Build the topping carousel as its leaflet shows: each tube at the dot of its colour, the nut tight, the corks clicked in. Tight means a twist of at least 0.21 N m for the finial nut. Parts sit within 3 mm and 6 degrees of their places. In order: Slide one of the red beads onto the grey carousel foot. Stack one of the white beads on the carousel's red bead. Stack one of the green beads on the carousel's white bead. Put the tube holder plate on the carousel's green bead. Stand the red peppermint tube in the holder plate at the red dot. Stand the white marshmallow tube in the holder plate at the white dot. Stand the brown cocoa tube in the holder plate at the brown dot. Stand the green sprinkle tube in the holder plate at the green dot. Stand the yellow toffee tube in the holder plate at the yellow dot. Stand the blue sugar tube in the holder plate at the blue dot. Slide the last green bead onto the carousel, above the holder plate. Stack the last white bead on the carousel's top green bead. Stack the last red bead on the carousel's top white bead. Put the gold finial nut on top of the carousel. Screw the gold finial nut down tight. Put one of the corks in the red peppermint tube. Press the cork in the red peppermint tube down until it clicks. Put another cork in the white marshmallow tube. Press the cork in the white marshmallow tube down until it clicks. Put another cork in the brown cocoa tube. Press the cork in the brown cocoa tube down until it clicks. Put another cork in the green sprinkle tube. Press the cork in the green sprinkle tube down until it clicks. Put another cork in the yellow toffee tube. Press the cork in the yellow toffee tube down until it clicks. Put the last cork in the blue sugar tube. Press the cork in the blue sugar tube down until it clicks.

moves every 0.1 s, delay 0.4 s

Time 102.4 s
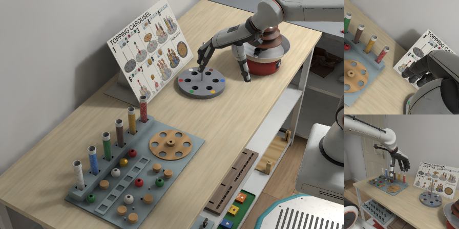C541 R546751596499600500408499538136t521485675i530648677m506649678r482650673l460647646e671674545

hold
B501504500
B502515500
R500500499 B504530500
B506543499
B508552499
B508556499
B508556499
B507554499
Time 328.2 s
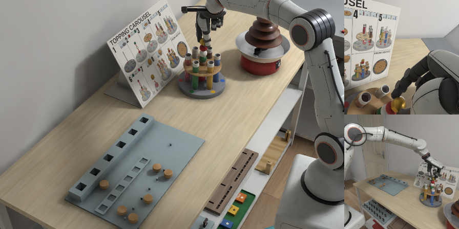C541 R532765669500600500492500600006t509547677i532585679m509563599r486559588l469558580e599684554

Rt504500499i497500499
Rt502497499i499503499
Rt500496500i500504500
Rt496498500i505502500
Rt488501500i511499500
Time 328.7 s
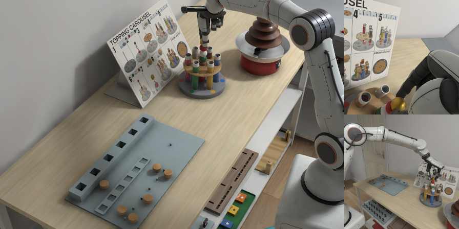C541 R532765669500600500492500600011t520543677i522589679m509563599r486559588l469558580e599684554

Rt483506500i515494500
Rt485509500i514492500
Rt493510500i506491499
Rt503511499i498490498
Rt509512499i494488497
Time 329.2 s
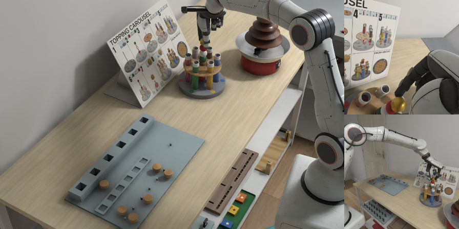C541 R532765669500600500492500600013t508542677i534590679m509563599r486559588l469558580e599684554

Rt512508500
Rt511507500i495491498
Rt511507499i494492497
Rt512507498i493492496
Rt513507498i493492496
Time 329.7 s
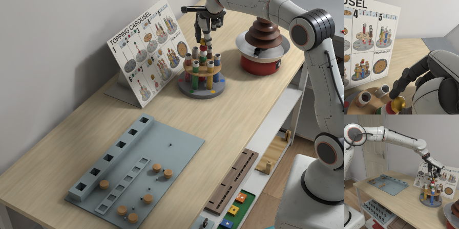C541 R532765669500600500493500600000t504552677i538581679m509563599r486559588l469558580e599684554

Rt514508497i493491496
Rt514510497i493491496
Rt514511496i494489496
Ri496488496
Rt505500500i496500500
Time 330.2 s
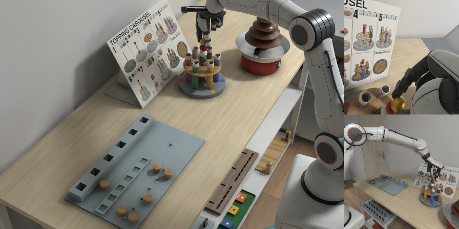C541 R532765669500600500492500600007t510546677i531586679m509563599r486559588l469558580e599684554

Rt502498500i498502500
Rt501496500i499504500
Rt498497500i502503500
Rt491500500i508500500
Rt485505500i515496500
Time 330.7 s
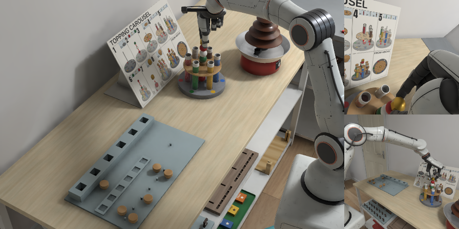C541 R532765669500600500492500600013t520543677i522590679m509563599r486559588l469558580e599684554

Rt484509500i516492500
Rt490509499i510491499
Rt499510499i501491498
Rt507511499i495489497
Rt510512499i493488497
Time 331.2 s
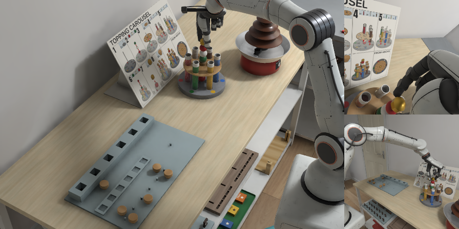C541 R532765669500600500492500600010t505544677i538588679m509563599r486559588l469558580e599684554

Rt511507500i495491498
Rt511507499i495492497
R501500499t512507499i494492497
Rt513507498i493492496
Rt514508497i493492496
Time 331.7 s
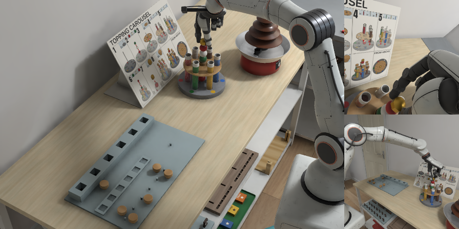C541 R532765669500600500492500600000t504551677i538581679m509563599r486559588l469558580e599684554

Rt515509497i493491496
Rt514510497i493490496
Rt513512497i494489497
hold
Rt503499500i497501500
